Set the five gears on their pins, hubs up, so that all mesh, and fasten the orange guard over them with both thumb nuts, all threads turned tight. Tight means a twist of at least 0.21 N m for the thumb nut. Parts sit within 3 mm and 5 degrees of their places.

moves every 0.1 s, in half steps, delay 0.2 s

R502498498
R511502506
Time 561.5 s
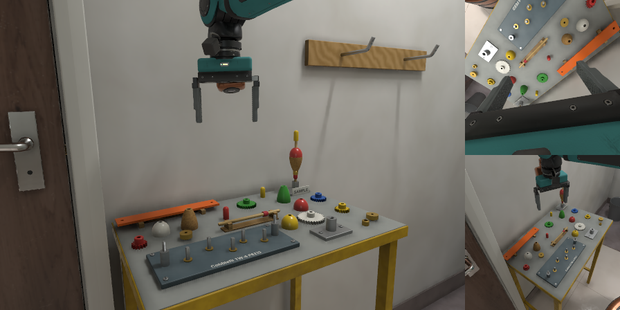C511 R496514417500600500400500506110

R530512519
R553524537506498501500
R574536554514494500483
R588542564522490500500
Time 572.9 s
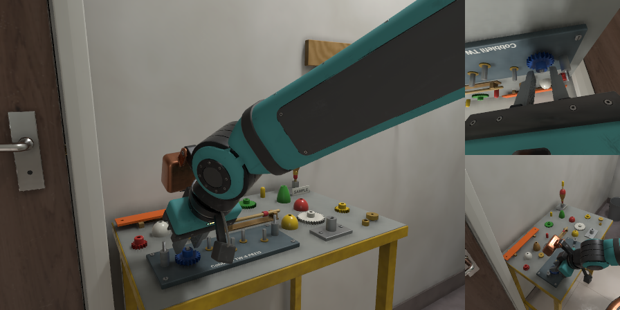C511 R477565380462577552419500442025

R593452567500512500505
R604472575500514500500
R609482578502516500500
R611490580502518498500
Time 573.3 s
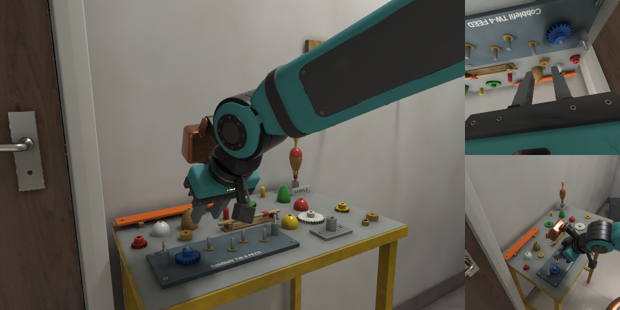C511 R489555389465577553416499446030

R613494580502518498505
R613498580500518498500
R613500580500516498500
R613502580500516498500
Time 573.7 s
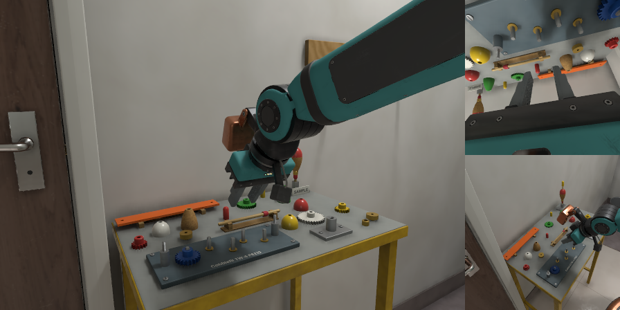C511 R510553405471577557411499455035

R611506580500516498500
R611508578500516500500
R609510577502514500500
R597516568502512498500
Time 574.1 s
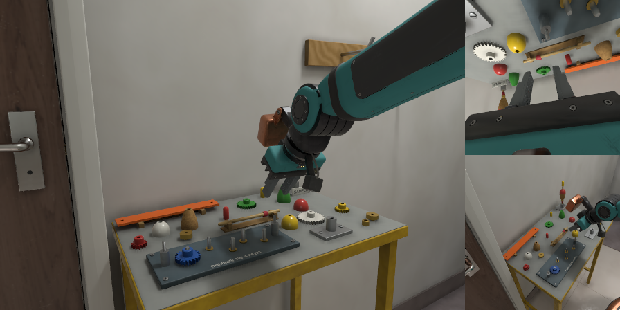C511 R526554417476578558407499462035

R583522559502508498500
R560528542
R539532526
R520524511
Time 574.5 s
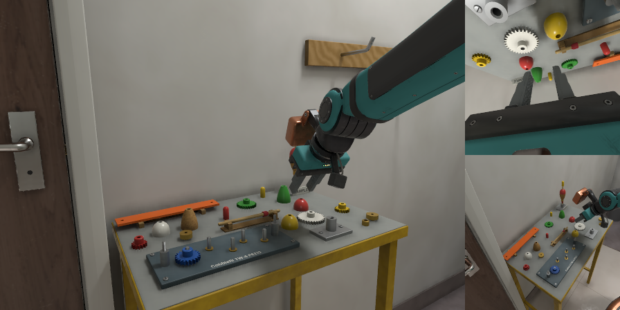C511 R542557428479577560405499468035

hold
hold
hold
hold
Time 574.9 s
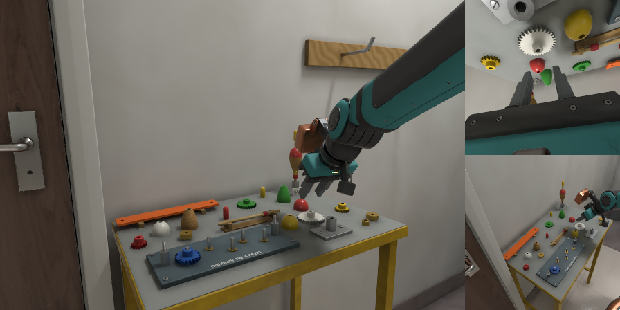C511 R545560430480577560405500468035

R500516498
R500534498
R500550500
R500552500
R500542498
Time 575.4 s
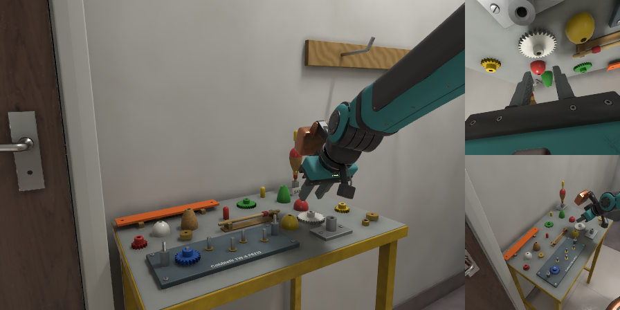C511 R545564430480577560405500468035

R500532498
hold
hold
hold
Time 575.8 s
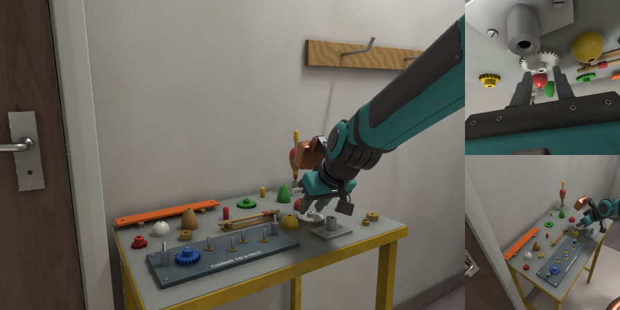C511 R545572431480577560405500468035

R500498498500500500465
hold
hold
hold
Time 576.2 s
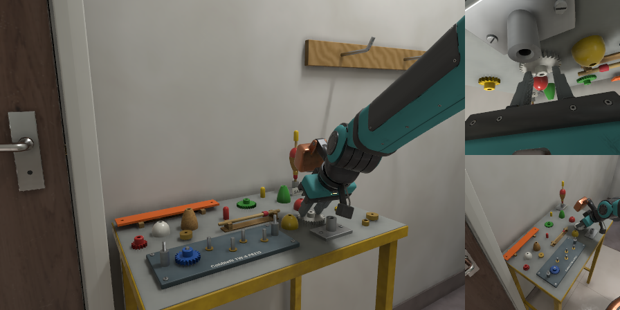C511 R545572431480577560405500468018

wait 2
R502474498
R499448496
R486414488500498500500
R468400477500496500500
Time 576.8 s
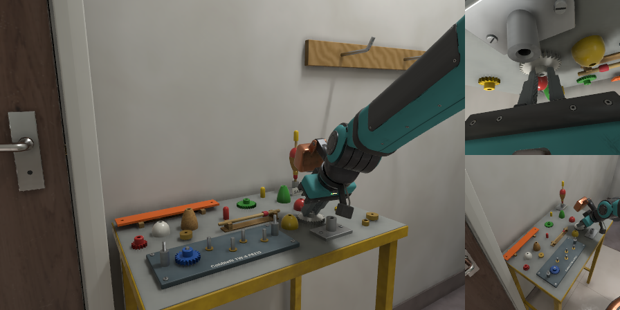C511 R545570431480577560405500468018

R440408458500494500500
R414430440500492500500
R396456427500490500500
R387476422500490502500
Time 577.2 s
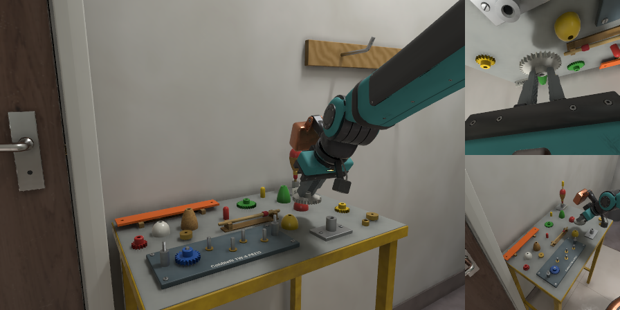C511 R539555426479578559406500466018

R384488419500490502500
R382494419500490502500
R382498417500490500500
R382502417498490500500
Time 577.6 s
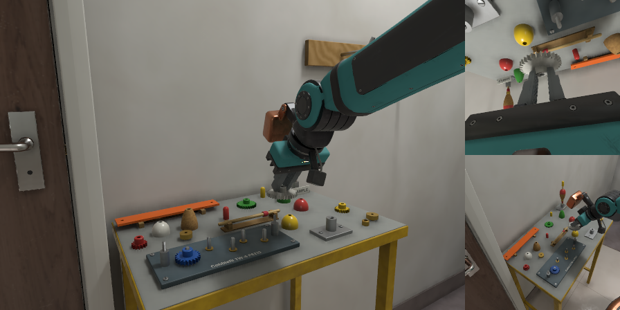C511 R520551414476577559408500461018

R382508417498490502500
R385514421498490502500
R396524429
R414534440500494500500
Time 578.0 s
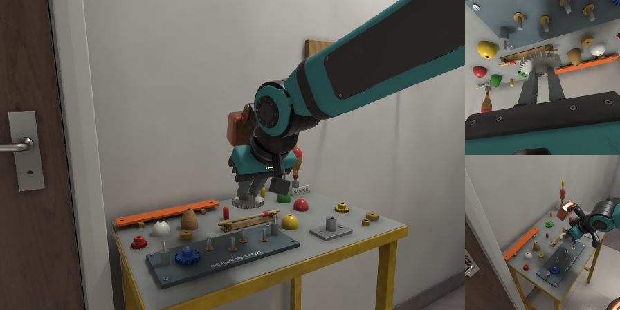C511 R498552398472577557410500456018

R442542459
R465544476
R485532486
hold
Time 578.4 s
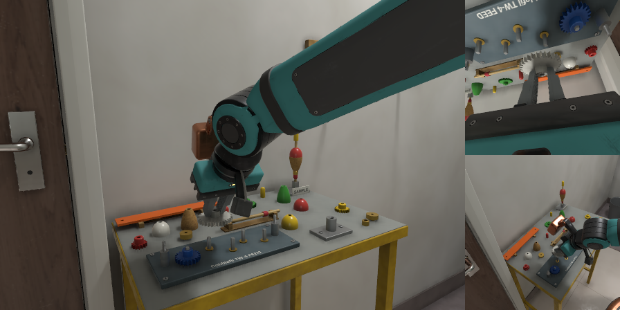C511 R487557391471577557411501454018

hold
hold
hold
R500506500
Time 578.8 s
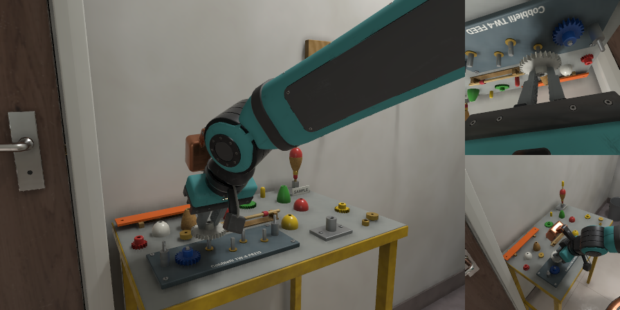C511 R486561390471577556411500454018

R500514500500498502500
R500516500
R500512500
R500506498
R499502496
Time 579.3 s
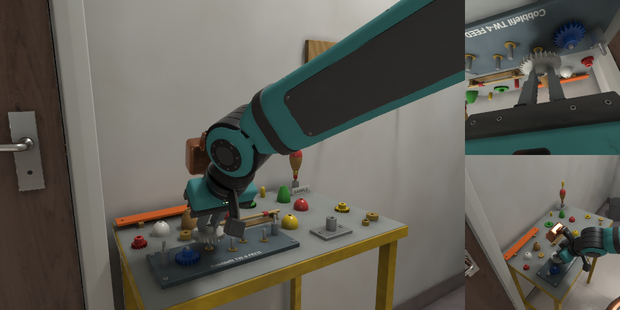C511 R486563390470577556412500453018

R502500498
R502500498
R502502500
hold
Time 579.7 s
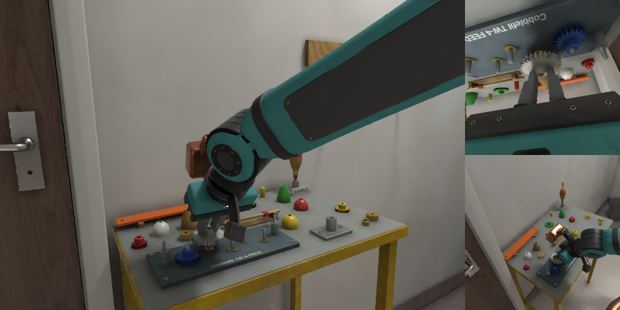C511 R486564390470577556412500453017

hold
R500498498
hold
hold
hold
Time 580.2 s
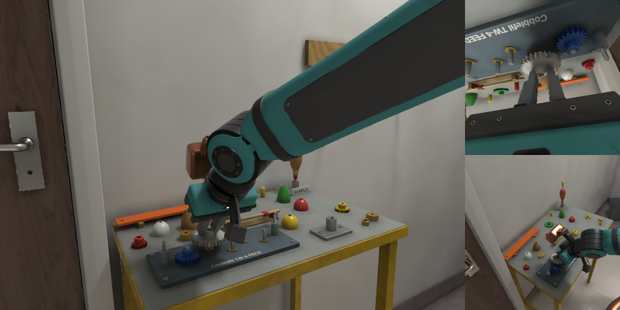C511 R486564390470577556412500453017

R502506498500502500500
R502512498500504500500
R502518498
R500520498
R502518498
